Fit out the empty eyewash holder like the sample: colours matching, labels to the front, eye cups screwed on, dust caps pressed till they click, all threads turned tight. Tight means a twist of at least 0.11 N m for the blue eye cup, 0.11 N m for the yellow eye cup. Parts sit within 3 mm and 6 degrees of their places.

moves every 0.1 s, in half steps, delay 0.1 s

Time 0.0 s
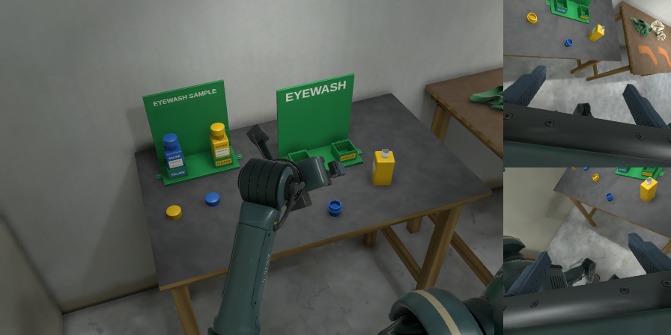C542 R640633422426565520544524587110e727657412 L517639401534564569591458494110e483658314

hold
B503500501
B511499505
B522497511
B533496516
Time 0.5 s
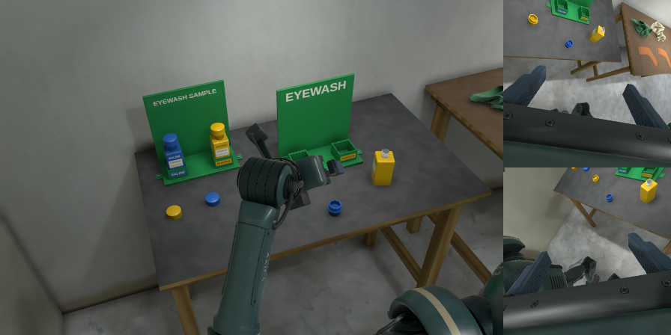C542 R638633424426565519543523587110e726657414 L516638402534564570591458495110e483658315

B543495520
B551494524
B558493528
B563493531
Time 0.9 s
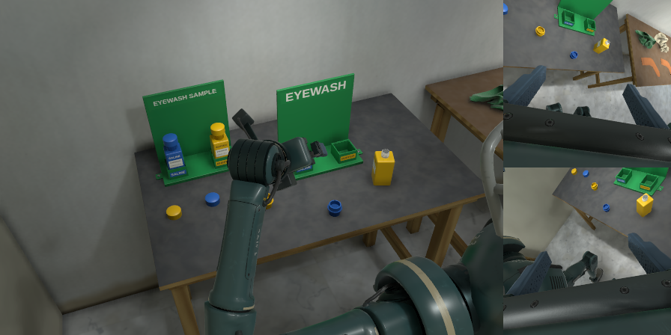C542 R630633445425565514537523590110e720657437 L509638415529564571591458500110e483658324

B565494532
B567494532
B566493531
B563493530
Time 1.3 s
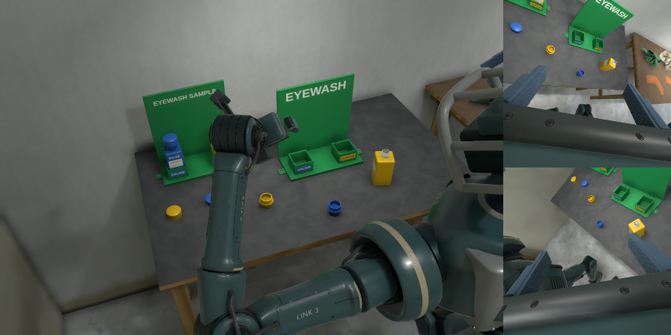C542 R615633475424565507528523593110e705657475 L497639433522564574590458509110e480658340

B559494528
B553494526
B545495522
B536496518
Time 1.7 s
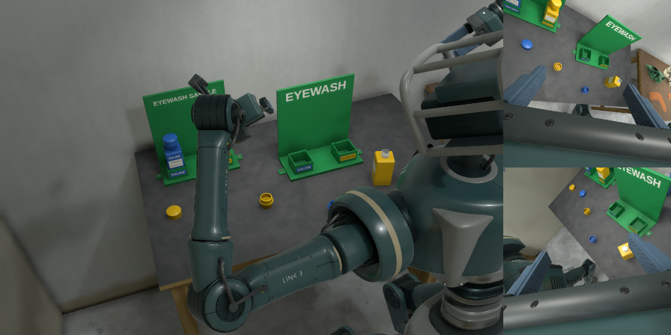C542 R600633499424565500521524595110e689657508 L486639448516564575589458517110e476658354

B527497513
B516498508
hold
hold
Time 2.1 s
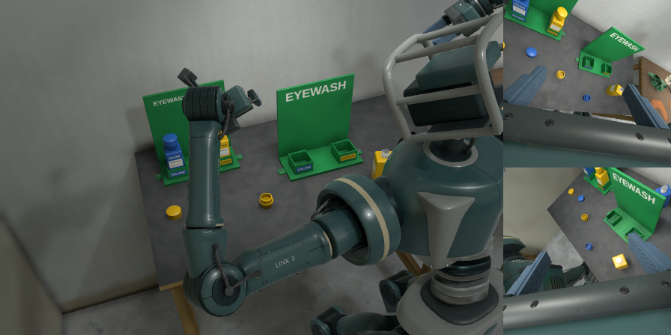C542 R593633509424565498517524596110e680657523 L481639454513564576589458520110e474658360

R498524500501510496482 B500500500
R492552503501520490500
R487578508500532484500
R487592506499544478500
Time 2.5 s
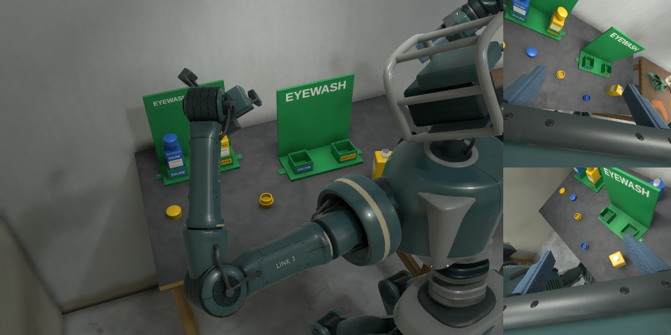C542 R592640509427568505528522594093e681658523 L481639454513564576589458520110e474658360

R487602506496552473500
R487606506494558473500
R489606507490562472500
R492606503488564472500e435470530
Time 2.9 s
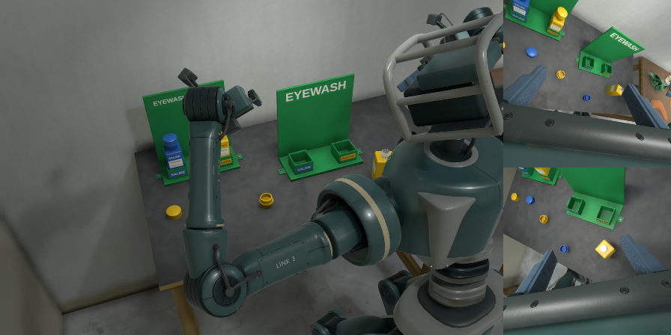C542 R589662510448581528565516574092e678656525 L481639453513564576589458520110e474658360

R492604501483564474500e425476530
R490602499481562475500e421488532
R490604497479560479500e424502528
R488602496478558483500
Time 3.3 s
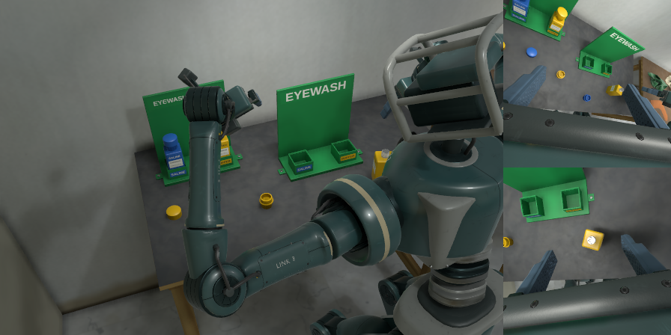C542 R587685510480592534593508535092e662651532 L481639453513564576589458520110e474658360

R489596494480552487500
R489586494481544489500
R490566497487530494500
R492546497492518497500
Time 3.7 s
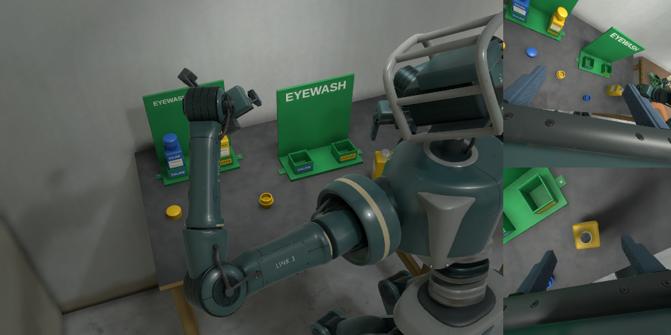C542 R585705509500597524600500499092e650657537 L481639453513564576589458520110e474658360

R496524497496508499500
hold
hold
R500498500500500500500
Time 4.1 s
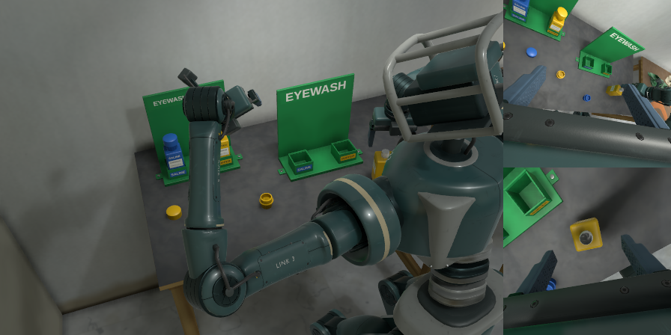C542 R584709509501598521600500494092e648660538 L481639453513564576589458520110e474658360

R500504500500500500490
R500524502
R499546506
R499566508
R499578510
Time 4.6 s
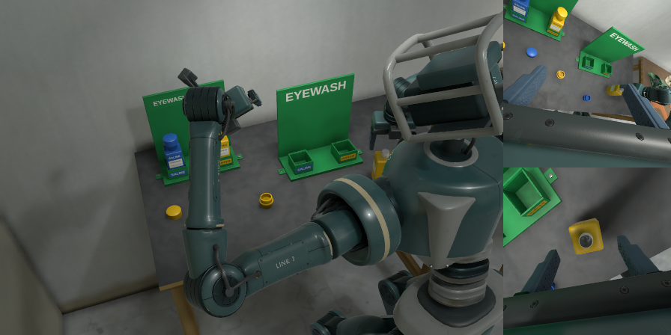C542 R584714510501598521600500494082e648663538 L481639453513564576589458520110e474658360

R499574508500498500500e504534503
R499562508
R501548508
R501536508
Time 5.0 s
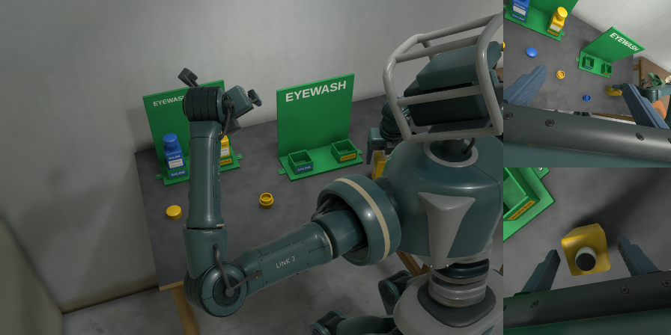C542 R584730512501598521600500495082e648671538 L481639453513564576589458520110e474658360

R499520504
hold
R500500500
R500498500500500500463
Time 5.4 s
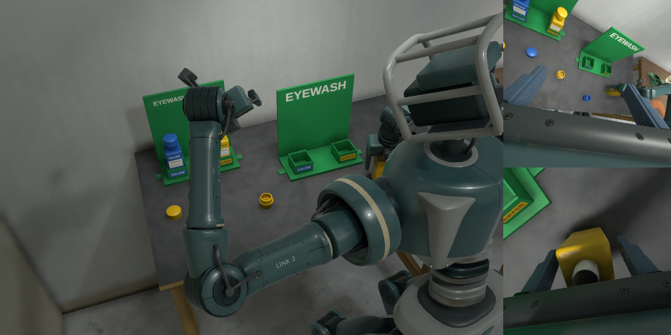C542 R584735512501598521600500495082e648674538 L481639453513564576589458520110e474658360

hold
R500500500
hold
hold
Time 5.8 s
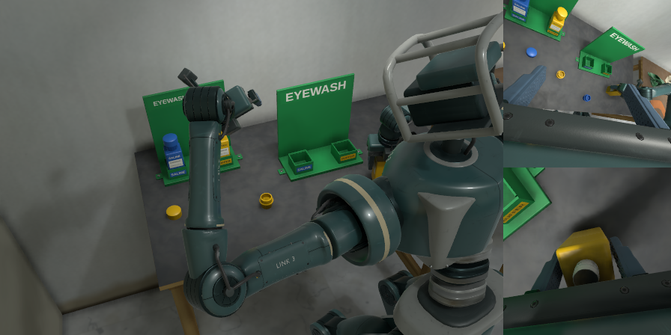C542 R584735513501598521600500495059e649673538 L481639453513564576589458520110e474658360

hold
hold
hold
R500500500500500500492
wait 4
R497476506500500500504
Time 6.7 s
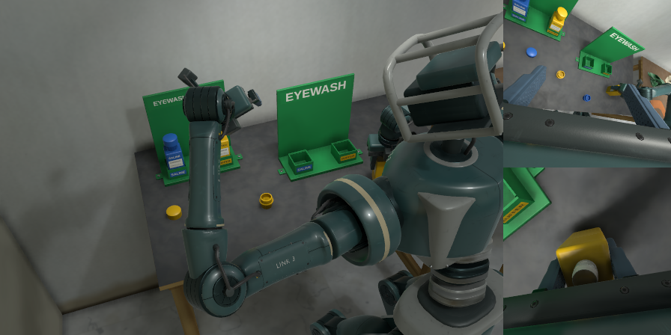C542 R584735512501598521600500495050e649674538 L481639453513564576589458520110e474658360

R492454511500496500500
R481444522500472500500
R473448533500444500500
R469458536500424500500
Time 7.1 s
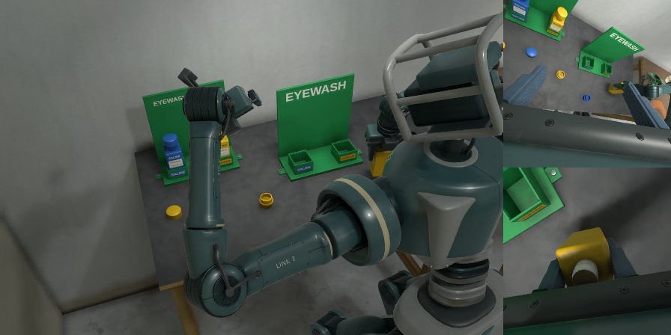C542 R581726516498598521600500509051e649670538 L481639453513564576589458520110e474658360

R469466534500416502500e523482493
R471472532500414502500
R474474531500416500500
R474478531500416500500
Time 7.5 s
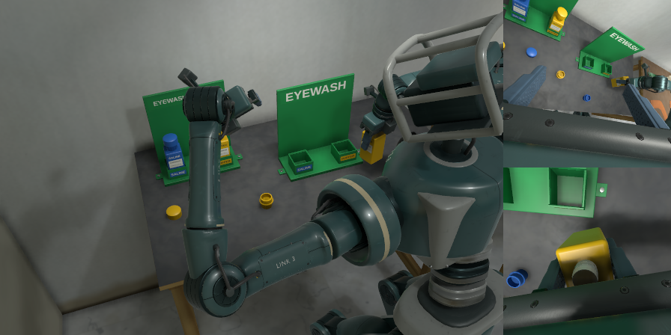C542 R575719523487598516577500564051e654666537 L481639453513564576589458520110e474658360

R472480530500414502500
R472482530500414502500
R473486533500414500500e490500503
R471494534502418500500e479502505
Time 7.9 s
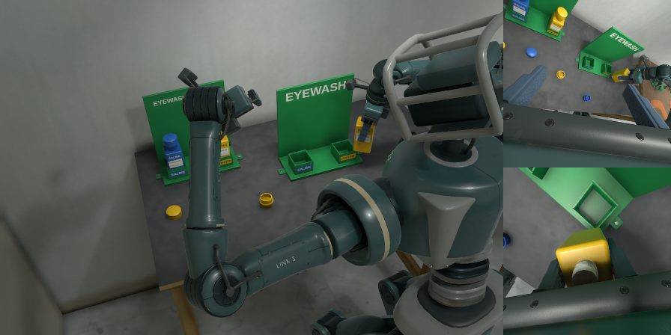C542 R569715530480598505525501597051e655667537 L481638453513564576589458520110e474658360

R471502534502426502500e479506505
R478510527500444502500
R485512518500460500500
R493506509502478500500
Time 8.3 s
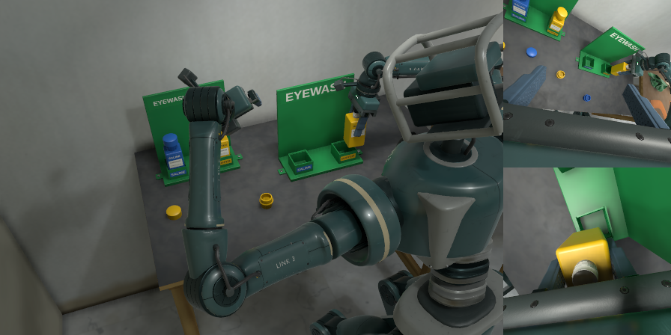C542 R564716537480598495477500597051e651668538 L481639454513564576589458520110e474658360

hold
hold
R502498500
R500500502
R488506502
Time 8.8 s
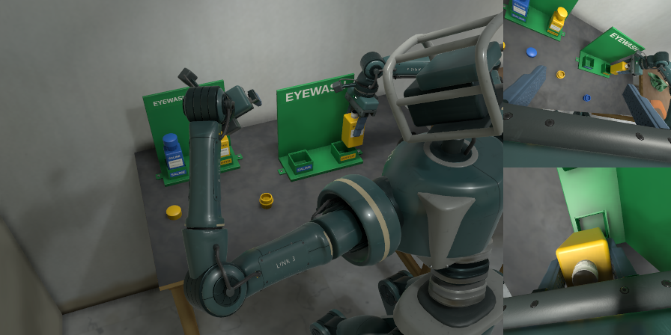C542 R563717537480598494471500596051e650669538 L481639454513564576589458520110e474658360

R475512505
R473512506
R479510505
R490504503
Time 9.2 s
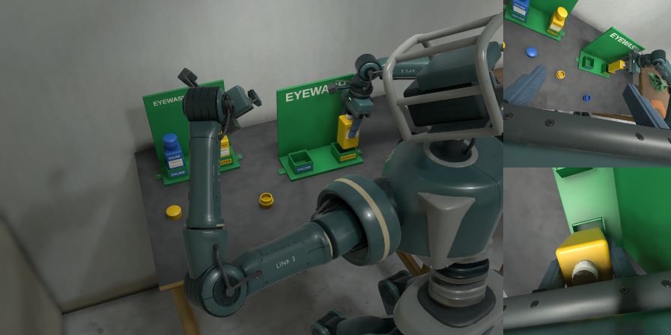C542 R559719538480598494471500596051e646670539 L481639454513564576589458520110e474658360

hold
R500498500
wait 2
R500504500
R500508500
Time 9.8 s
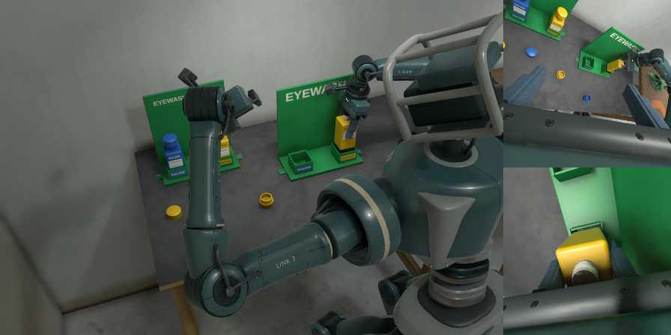C542 R558720539480598494471500596051e644670539 L481639454513564576589458520110e474658360

R500510500
R500510500
R500510500
R500510500
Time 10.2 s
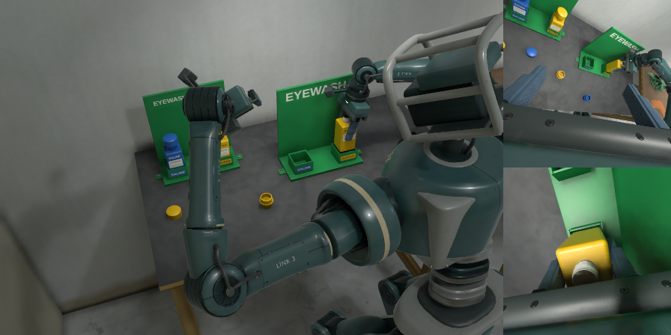C542 R558722539480598494471500596051e644671539 L481639454513564576589458520110e474658360

R500510500
R502510500
R502510498
R500512498
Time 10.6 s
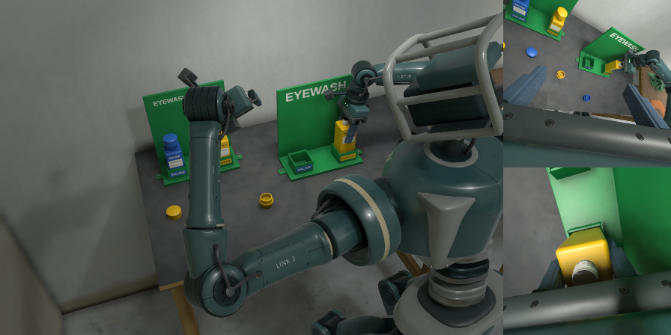C542 R558724539480598494471500596051e644673539 L481639454513564576589458520110e474658360

R500512500
R500510502
R500508500
R500510500
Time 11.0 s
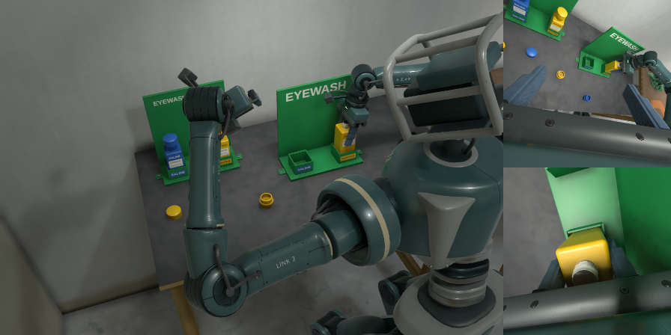C542 R558727539480598494471500596051e644674539 L481639454513564576589458520110e474658360

R500510500
R500510500
R500510500
R500510500
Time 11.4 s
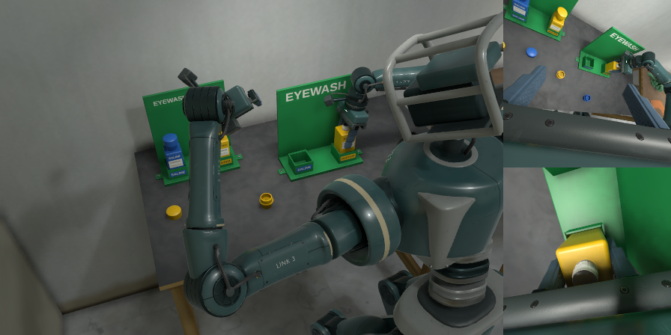C542 R558730539480598494471500596051e644675539 L481639454513564576589458520110e474658360

R500510500
R500510500
hold
hold
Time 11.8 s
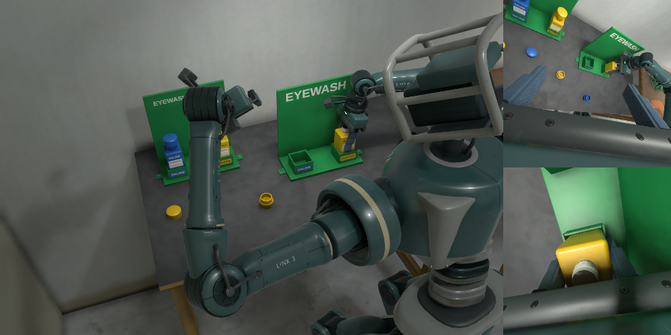C542 R558732539480598494471499596051e644676539 L481639453513564576589458520110e474658360

R502504500
hold
R502504500498500500500
R502502500
R500500500498500500522
hold
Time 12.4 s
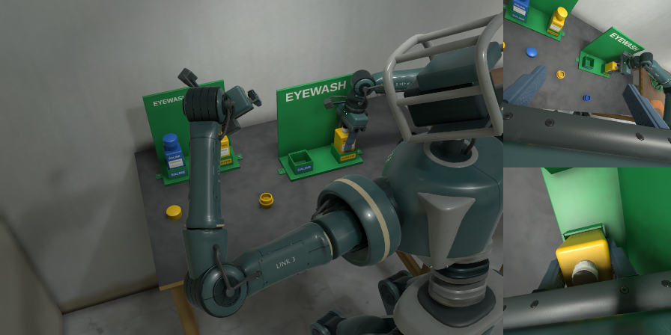C542 R558732539480598494471500596051e644676539 L481639453513564576589458520110e474658360

hold
hold
hold
hold
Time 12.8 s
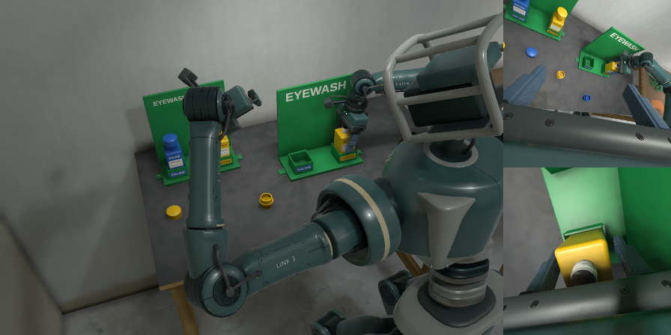C542 R558732539480598494471500596073e644676539 L481639453513564576589458520110e474658360

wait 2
R506476501 L503522506498502502460
R512452502 L508546515496506503460
R518428500 L511568522493510505460
R527416498500504500500 L513584526491512509467
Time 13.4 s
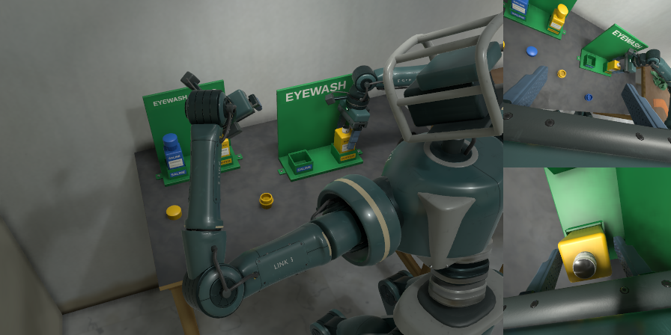C542 R559727539480598494471500596073e646674539 L482643455514565575589459519101e472661362

R540410491500518502500e542456491 L514594528488514511500
R549414484499534506500 L516596528487516510500
R553418479499544508500 L516596528486518512500
R558422476499550510500 L516596528486518514500
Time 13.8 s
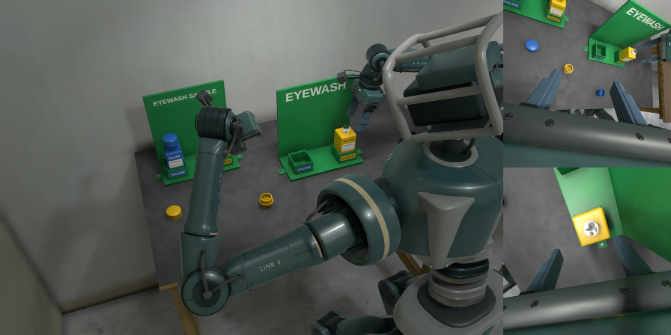C542 R567708537477597497484499599073e654666537 L485662461516572568594467512068e466677373

R558422476499556510500 L514598528486518514500
R560422476501558510500 L514596528488518515500
R558422478503558508500 L512596528488518515500
R559422480503558508500 L512594528488520515500
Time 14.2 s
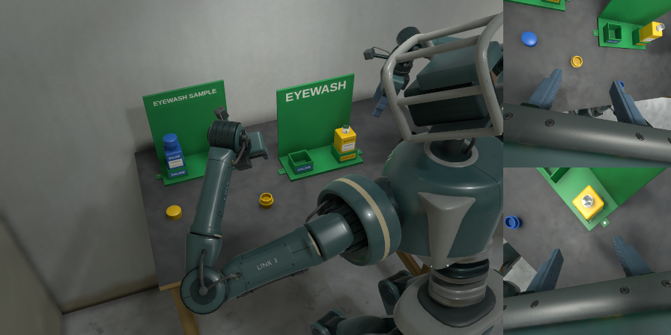C542 R579691532470595508524500597073e668660531 L488683468517580558598478502068e465683376

R559422480503558508500 L514594528490520517500
R560424478505556509500 L514594528490518517500
R557428479505548507500e526470475 L512594530492516515500
R553432481503540504500e519468476 L512594530492514515500
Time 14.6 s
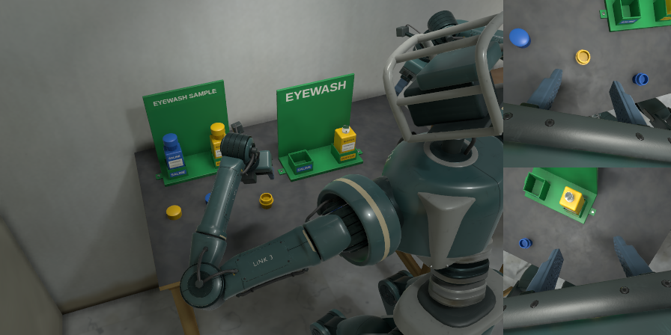C542 R592674527470592524562500579073e677655525 L490704474514586548599489490068e464691383

R540448485502528502500 L512588528494512513500
R528464490502518500500 L511580526494512511500
R515482496502508500500 L507560519497508508500
L504540513497504504500
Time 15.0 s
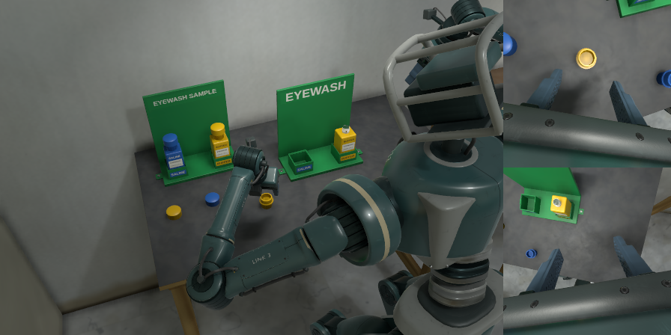C542 R601663524473591533578500563073e680650522 L493723480510590543598498480068e466701390

L503520506500502502500
hold
hold
hold
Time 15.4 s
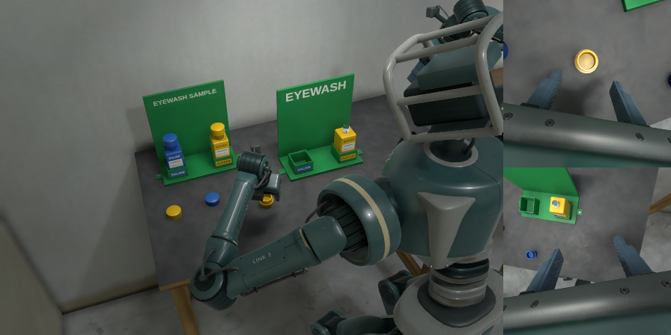C542 R602662524474591533578500562073e680650521 L494728482509590542598500478068e467704392

hold
L500522514
L502542529498500500500
L506554533
L506552531
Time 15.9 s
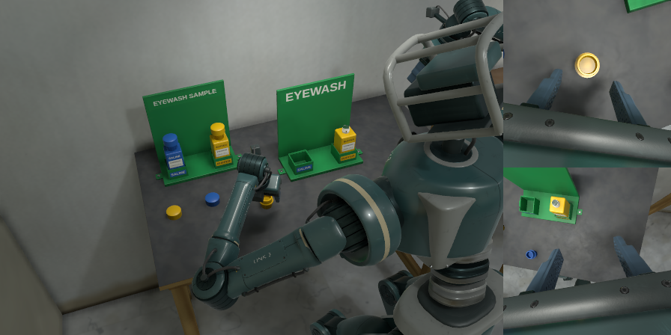C542 R602662524474591533578500562073e680650521 L494733485510591541598500478068e468707394

L505546525
L504536519
L503520510
hold
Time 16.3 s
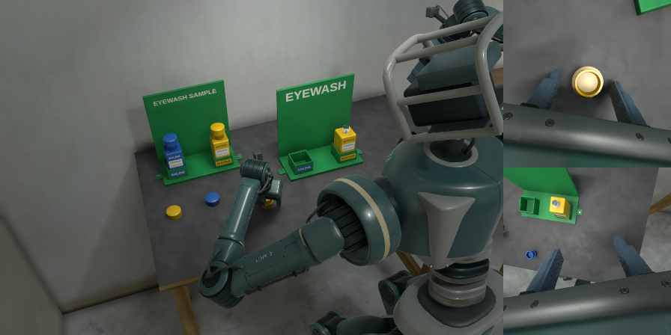C542 R602662524474591533578500562073e680650521 L495743491510591541598500478068e471712398

L500500500
L500500500500500500468
hold
hold
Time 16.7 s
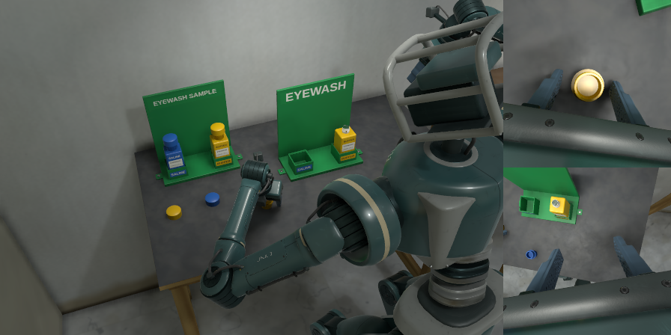C542 R602662524474591533578500562073e680650521 L495743491510591541598500478062e471713398

hold
hold
hold
hold
L500500500500500500495
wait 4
L506478503
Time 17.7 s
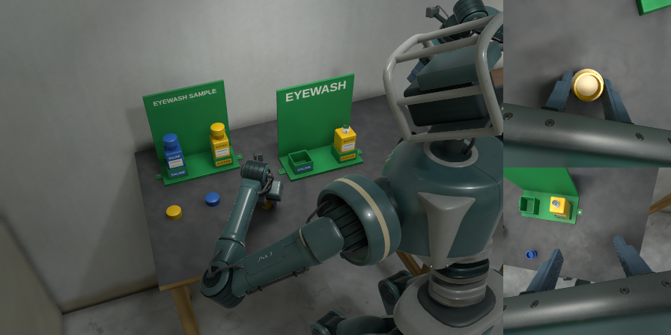C542 R602662524474591533578500562073e680650521 L495743491510591541598500478041e471713398

L513456508
L535444523
L556446536
L573450544
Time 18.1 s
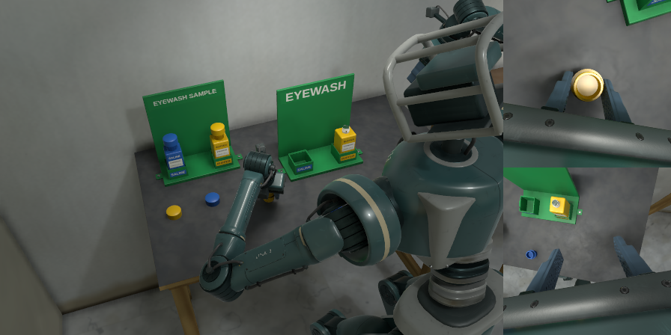C542 R602662524474591533578500562073e680650521 L498736493510591541598500478041e470712404

L578456549
L582460549
L580462549
L582460549e529476597
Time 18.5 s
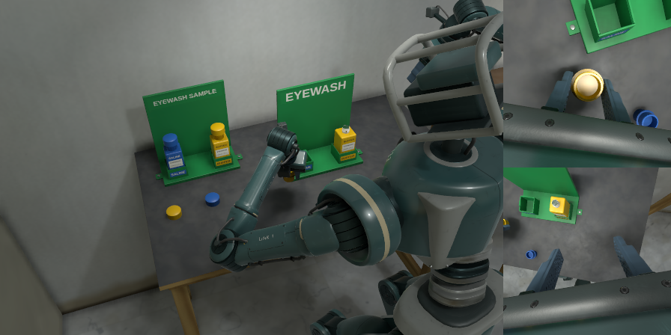C542 R602662524474591533578500562073e680650521 L514726503509591541598500478041e475714425

L580460549e526464590
L580460549e526450588
L580462549e533450583
L580460549e536442579
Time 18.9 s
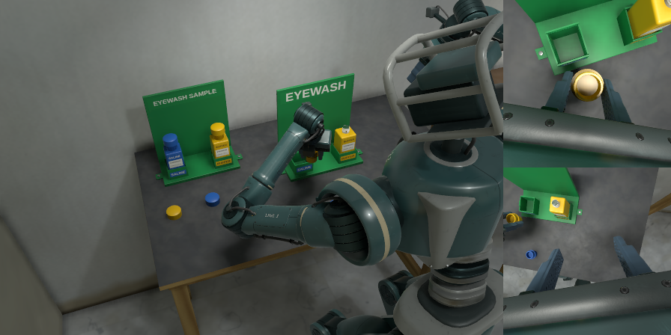C542 R602662524474591533578500562073e680650521 L532718514509591541598500478041e481707446

L580462549e546448575
L574462546502500500500
L569466542
L552474531
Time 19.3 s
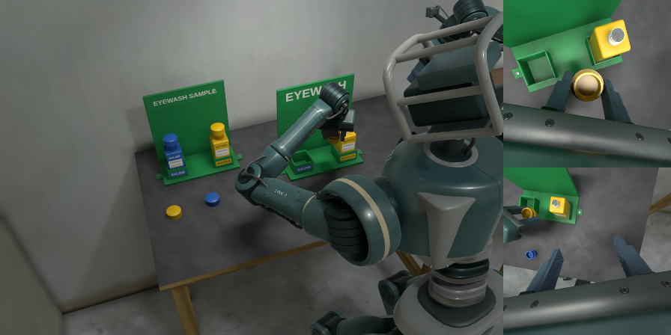C542 R602662524474591533578500562073e680650521 L549709524509591541598500478041e491696462

L535482523
L516490512
L506496503
hold
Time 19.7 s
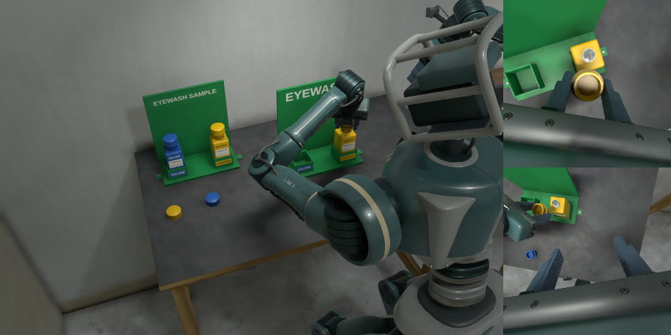C542 R602662524474591533578500562073e680650521 L557705529509591541598500478041e499692468

hold
L502506514
L504512531
L507514539
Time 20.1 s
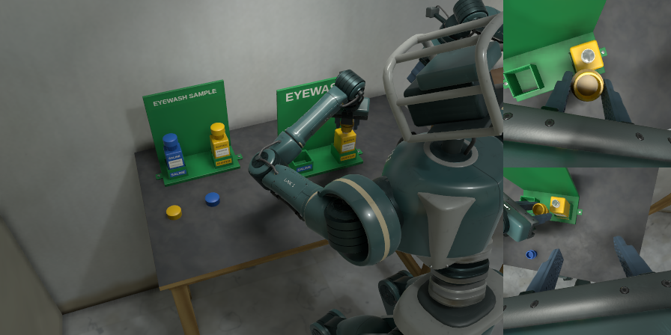C542 R602662524474591533578500562073e680650521 L558706530509591541598500478041e499692468

L507514541
L505512535
L502510527
L502506514
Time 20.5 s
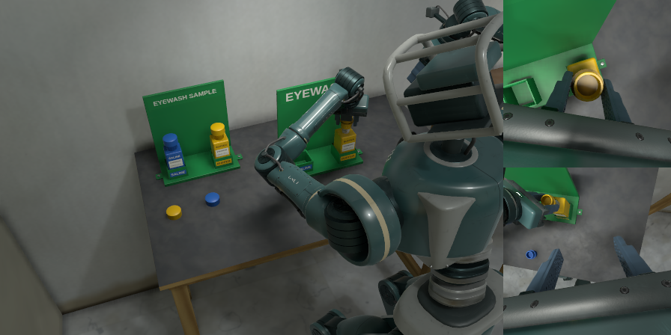C542 R602662524474591533578500562073e680650521 L559709539509591541598500478041e503691471

hold
hold
hold
L500502500
L500506500
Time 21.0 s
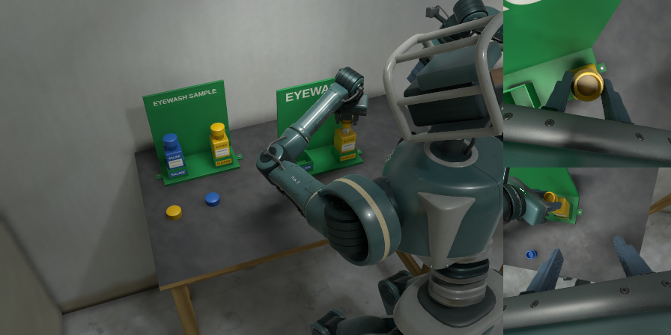C542 R602662524474591533578500562073e680650521 L559709540509591541598500478041e504691471

L500510500
L500512500
L500512500
L500512500
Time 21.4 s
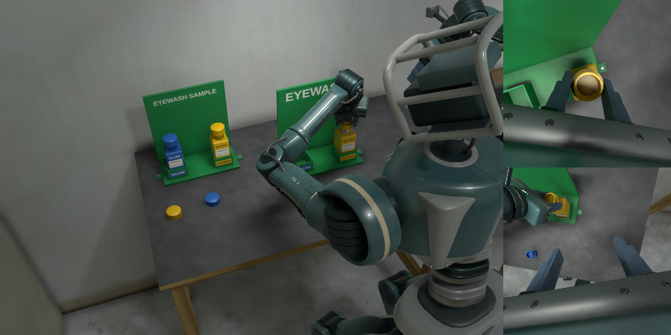C542 R602662524474591533578500562073e680650521 L559711540509591541598500478041e503692471

L500512500
L500512500
L500512500
L500512500
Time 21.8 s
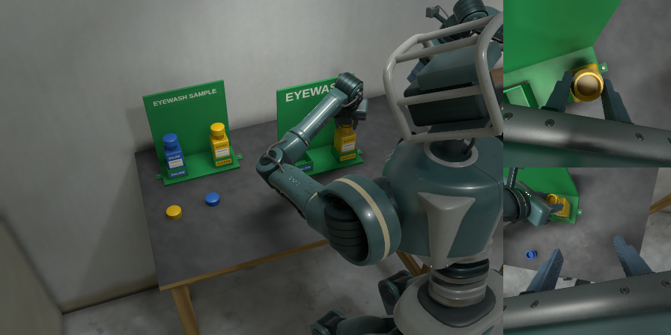C542 R602662524474591533578500562073e680650521 L559714541509591541598500478041e503693470

L500500500
hold
hold
hold
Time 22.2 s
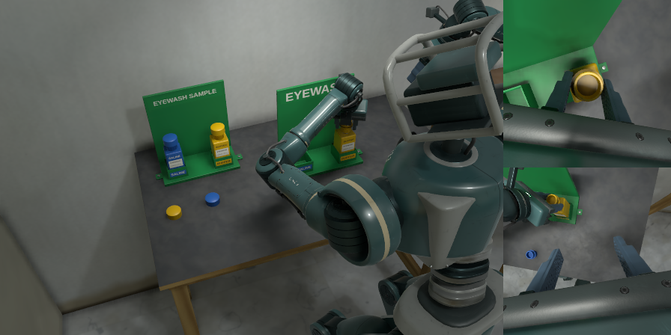C542 R602662524474591533578500562073e680650521 L559714541509591541598500478041e503693470

hold
hold
L500500500500500500512
hold
hold
